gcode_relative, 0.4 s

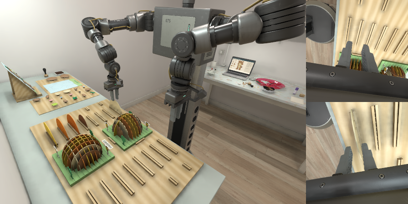R 417 -222 112, 0 0 -100, 100 -1 0, 22. L 456 273 243, 0 0 -100, 100 -1 0, 22. Base. Camera 913 555 613, -65 -58 -50, -69 72 5

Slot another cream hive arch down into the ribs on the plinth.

T1 G91 G1 X1.7 Y-0.1 Z-17.5
